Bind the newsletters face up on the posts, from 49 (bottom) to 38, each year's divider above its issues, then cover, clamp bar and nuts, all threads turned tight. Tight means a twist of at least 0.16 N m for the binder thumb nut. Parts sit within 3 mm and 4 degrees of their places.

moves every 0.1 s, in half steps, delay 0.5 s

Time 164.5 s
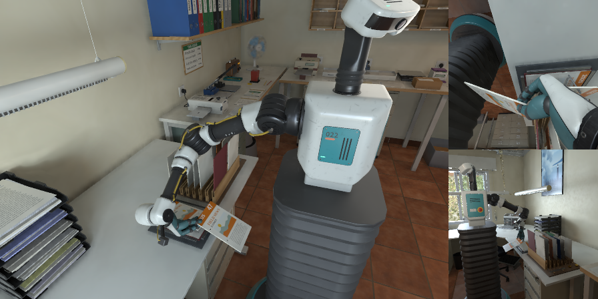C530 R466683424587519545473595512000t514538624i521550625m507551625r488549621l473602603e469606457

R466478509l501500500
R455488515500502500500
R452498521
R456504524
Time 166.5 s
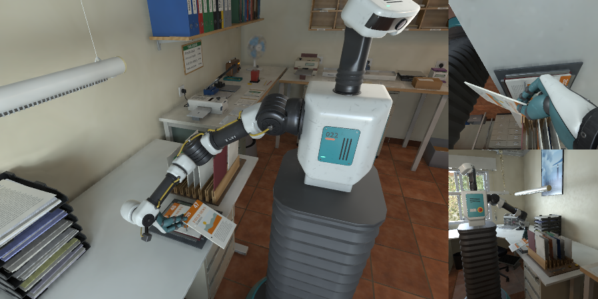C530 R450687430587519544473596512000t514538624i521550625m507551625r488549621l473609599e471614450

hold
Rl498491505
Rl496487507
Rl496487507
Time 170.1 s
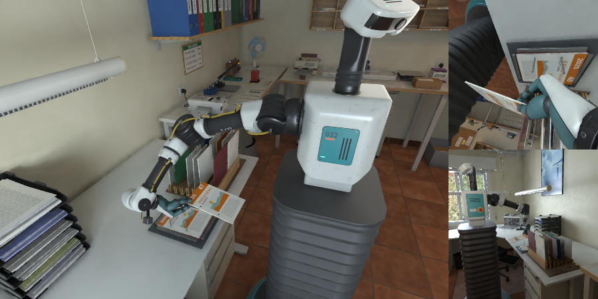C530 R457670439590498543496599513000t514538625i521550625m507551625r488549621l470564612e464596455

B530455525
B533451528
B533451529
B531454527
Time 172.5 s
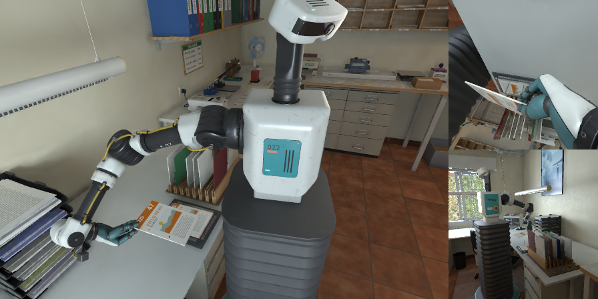C530 R412670408583498556495599512000t514538625i521550625m507551625r488549621l470564612e416596425

R525518606500508496500
R523518602499506498500
R520514586500504500500
R517514569500504500500
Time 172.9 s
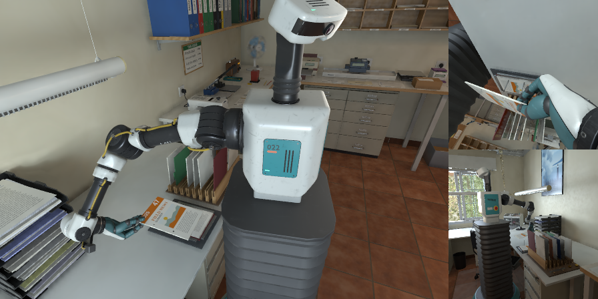C530 R414673419585495552498599512000t514538625i521550625m507551625r488549621l470564612e415592427

R511512542
R508512521
R505508504
R504504500
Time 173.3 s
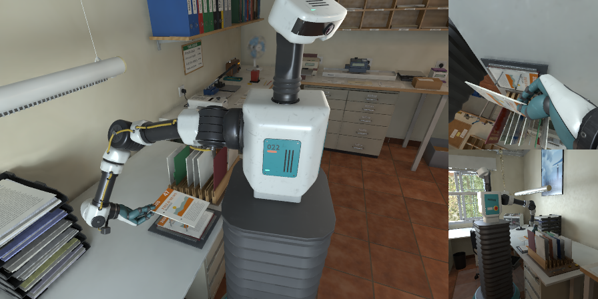C530 R419678439588494547502599511000t514538625i521550625m507551625r488549621l470564612e416588432

hold
hold
R503494498
hold
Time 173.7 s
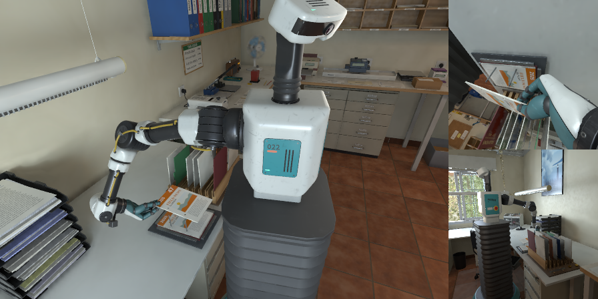C530 R420681447589494546502599511000t514538625i521550625m507551625r488549621l470564612e419591437

hold
hold
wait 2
R502494496
hold
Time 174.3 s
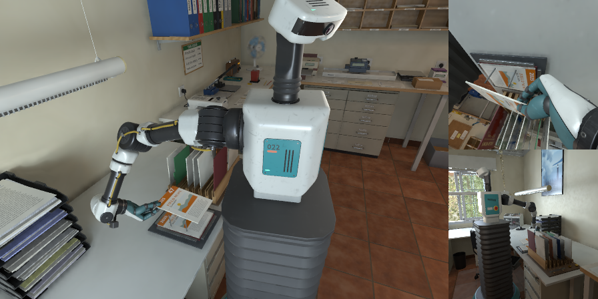C530 R421682447589494546501599511000t514538625i521550625m507551625r488549621l470564612e420593438

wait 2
R501496497499500498500
R499500498
R496506498501502497500
R498508497502502496500
R501512495503502494500
R504514495501502495500
R507514496
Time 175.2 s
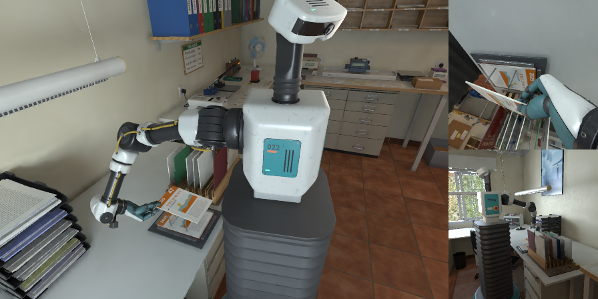C530 R420682447589494546502599511000t514538625i521550625m507551625r488549621l470564612e420593438

R505512497
R503514498
R503516498
R503512498
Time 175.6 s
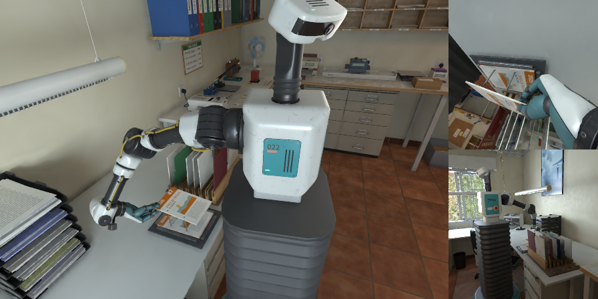C530 R419684446589491545504599511000t514538625i521550625m507551625r488549621l470564612e423601438

R503510498
R503506498
R505502497502500499500
R503498498
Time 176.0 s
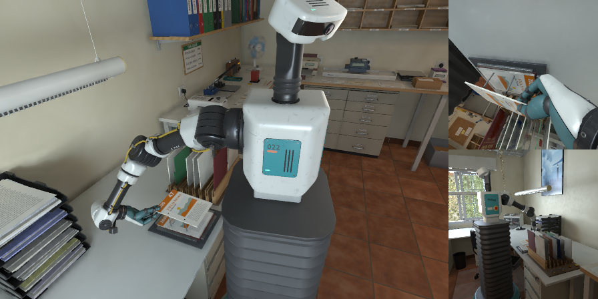C530 R420688446589490544506599511000t514538625i521550625m507551625r488549621l470564612e426608437

R503496498
hold
hold
R502500499
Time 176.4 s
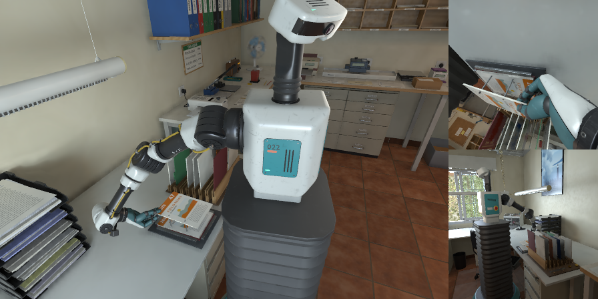C530 R420691446589490544506599511000t514538625i521550625m507551625r488549621l470564612e429613435

R502506499501500502500
R503512498
R503516498502500503500
R503516498504500507500
R505514497505498509500
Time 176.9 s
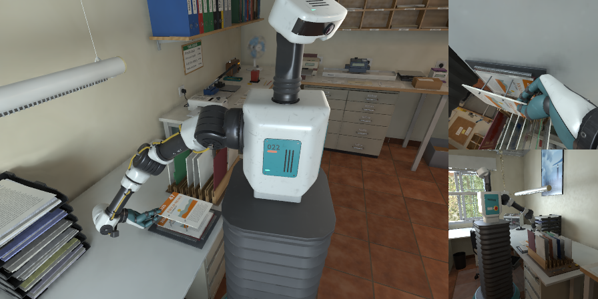C530 R420692446589489544506599512000t514538625i521550625m507551625r488549621l470564612e429614435

R505506497502498508500
R505500497501500506500
hold
hold
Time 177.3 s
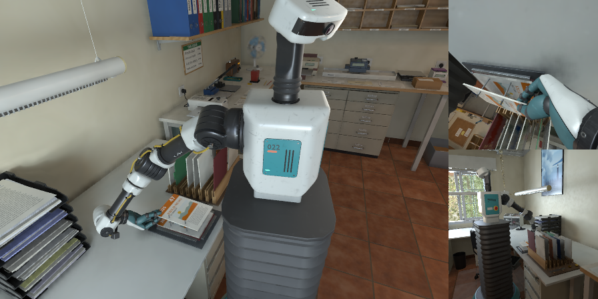C530 R420695446589490544505599512000t513538625i521550625m507551625r488549621l470564612e431618432

hold
R503496498t501519493i499489495m499495497r500498499l501497499
R502496499t499500500i500499500m500499500r500499500l499500500
R497494502499500503500t500498500i500502500m500502500r500502500l500503500
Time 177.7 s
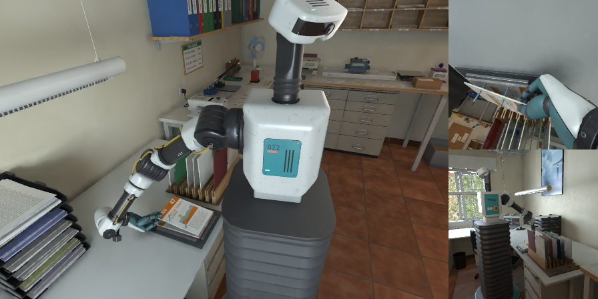C530 R420698446589494544500599514000t513538625i521550625m507551625r488549621l470564612e431618433

R490494506497500506500t500497500i500505500m501504500r500504500l501507500
R480492509495500512500t501495499i500506499m500509500r500511500l502506499
R475492513492500518500i500511500m499510500r500511501l502502499
R470488513490500522500t501499499i499507500m497510500l501498499
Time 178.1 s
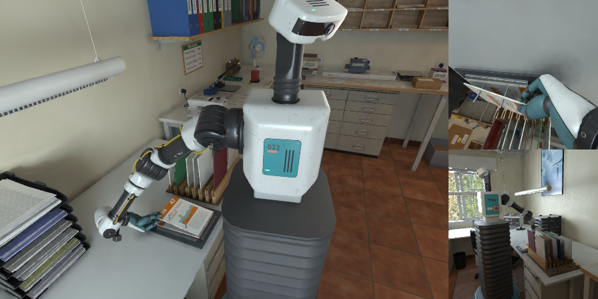C530 R420698446590494544499599514000t513537625i522550625m506551625r488549621l470562611e431618433

R469484514487500526500t501501500i499504500m497504500l501496499
R472480507486500524500m498499500l501496499
R476478498487498522500
R483478475482492513500
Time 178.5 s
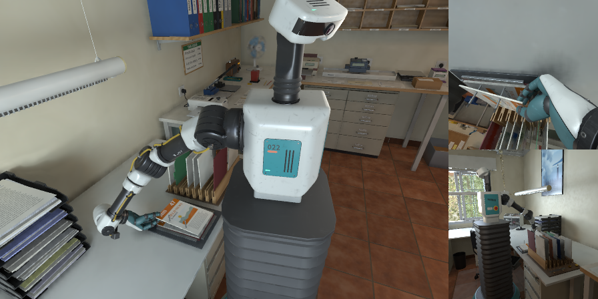C530 R417698447590500544494599512009t514532625i522555625m507557625r488556621l471569611e430616434

R496482449477484504500
R509486416469474495500m500500501
R517490390462464487500
R522488371458454483500
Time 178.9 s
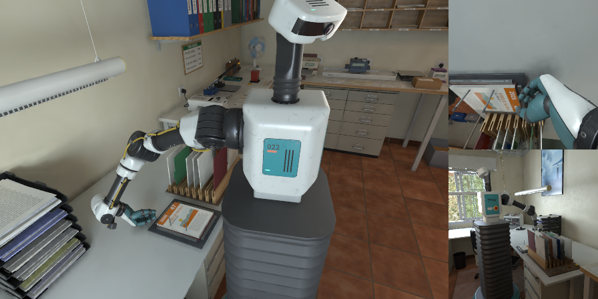C530 R410697450588518544478598503015t515532624i521561625m504562625r488561622l473565610e425603439

R525486365455450483500
R524478363454448485500
R526472366454448485500
R523464370455448487500
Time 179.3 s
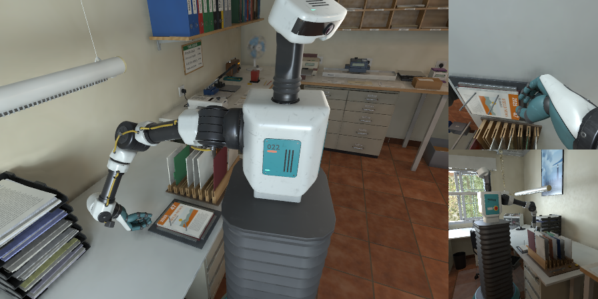C530 R409695439581528551477596483014t515532624i521561625m504561625r488561622l473564609e419592436

R525460374454448490500
R526454378455446491500
R526448383455444494500
R526444390458446495500
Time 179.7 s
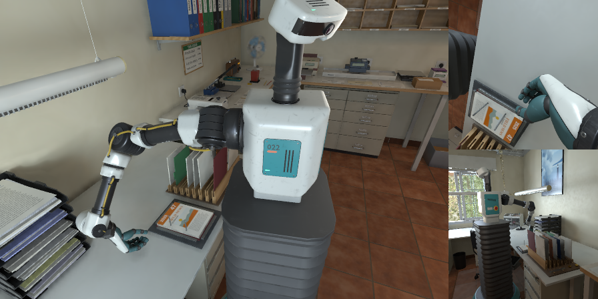C530 R413693413564538566499587451015t515532624i521561625m504561626r488561622l473564609e416591431

R526440394457446498500
R526436399457444498500
R526432403458444499500
R523436412457446498500
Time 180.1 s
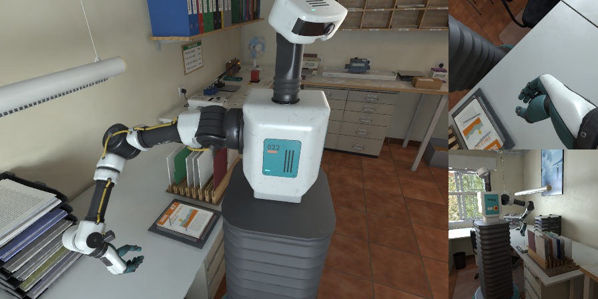C530 R416686389541556572528568432015t515532624i521561625m504561626r488561622l473564609e414590425

R518442420456448496500
R514448425453448491500
R511452428452448489500
R509454429451450487500
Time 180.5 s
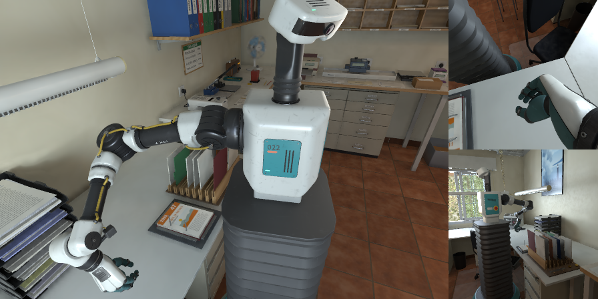C530 R420675368515576563556546431015t515532624i521561625m504561626r488561622l473564609e412588420

R509456432452452489500
R510452431450452490500
R511450433448452491500
R511446433448452494500
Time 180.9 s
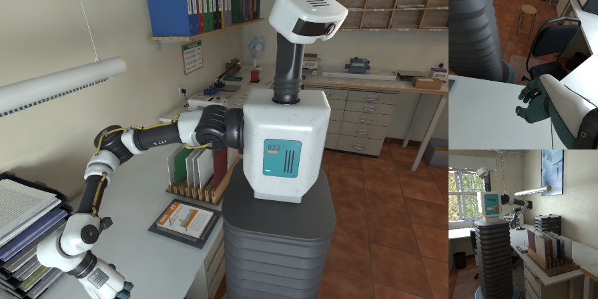C530 R422665351499592540580525445015t515532624i521561625m504561626r488561622l473564609e412588417

R514444434446454495500
R515440435445454498500
R516438437445456498500
R516442444449462500500
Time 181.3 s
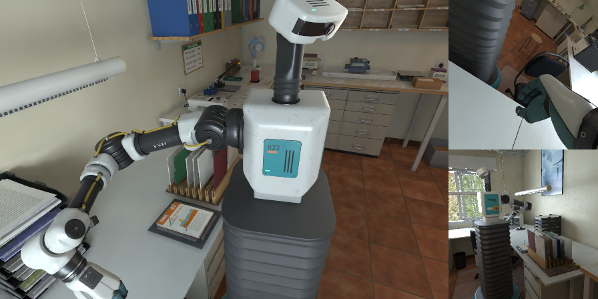C530 R423656336498600506595504470015t515532624i521561625m504561626r488561622l473564609e412592414

R515446454456468500500
R513458467468476500500
R510470478478484499500
R505486488488492500500
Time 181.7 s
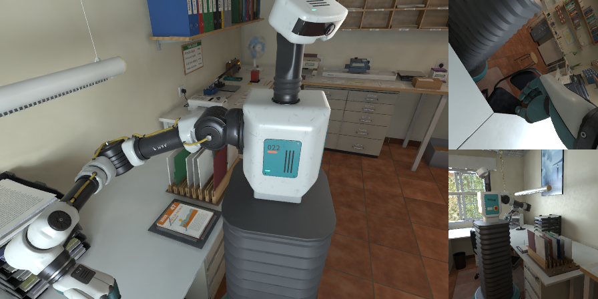C530 R426645322505595470600496502015t515532624i521561625m504561626r488561622l473564609e413595410

R502492496
hold
hold
hold
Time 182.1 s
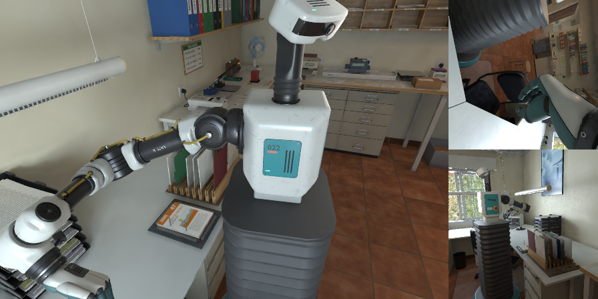C530 R428636312513584447597499523015t515532624i521561625m504561626r488561622l473564609e413597407

hold
R503498501
R503502501
hold
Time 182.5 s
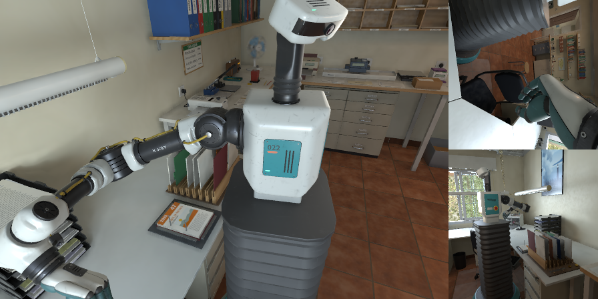C530 R429634311515582445597500525015t515532624i521561625m504561626r488561622l473564609e413597406

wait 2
R503496501
R503486501e500488500
R503470501e500476500
R503458501e502464499
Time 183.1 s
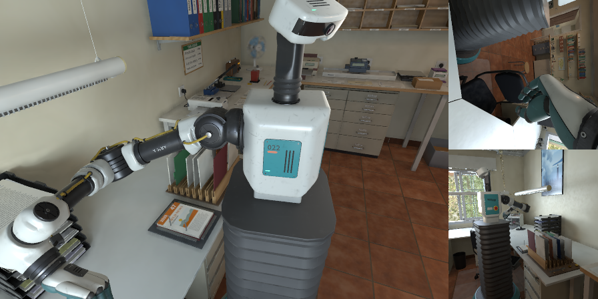C530 R429635311515582445597500525015t515532624i521561625m504561626r488561622l473564609e413598406

R503462501e503466498
R503474501
hold
hold
hold
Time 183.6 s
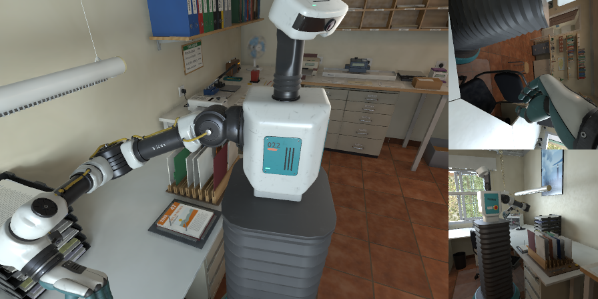C530 R429632311515582445597500525015t515532624i521561625m504561626r488561622l473564609e413596406

hold
hold
hold
B495500498
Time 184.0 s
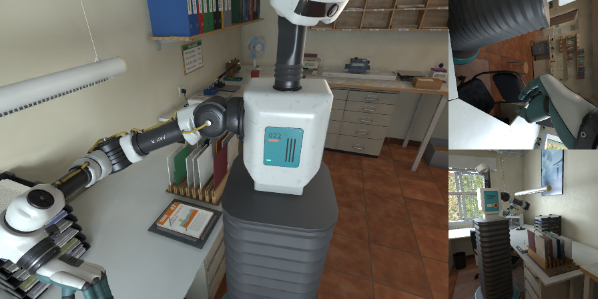C530 R429628312515582445597500525015t515532624i521561625m504561626r488561622l473564609e414591406

B488501495
B479503491
B470504488
B462504484
B456505481
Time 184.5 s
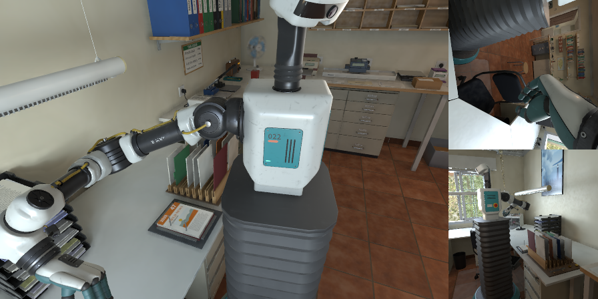C530 R429628312515582445597500525015t515532624i521561625m504561626r488561622l473564609e413591406

B449506478
B443507477
B438508474
B434509472
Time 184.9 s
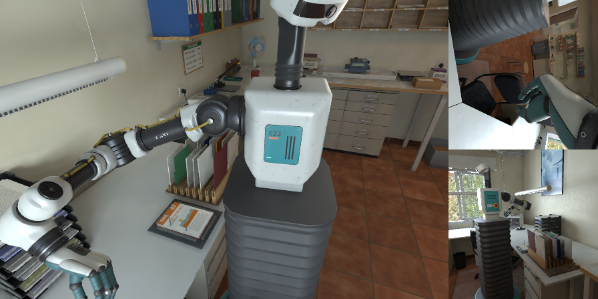C530 R429628321513582445597500523015t515532624i521561625m504561626r488561622l473564609e416590417

B431509471
B427510469
B427510469
B428510469
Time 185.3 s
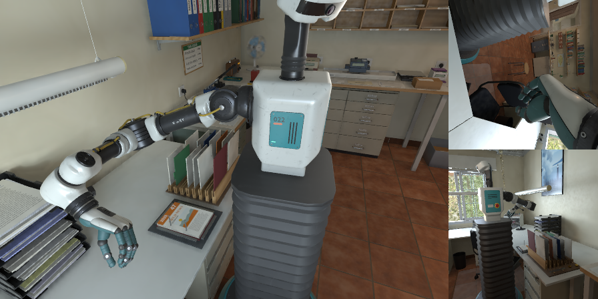C530 R431628348510582444599500517015t515532624i521561625m504561626r488561622l473564609e424590444

B427510469
B430509471
B432509472
B437508473
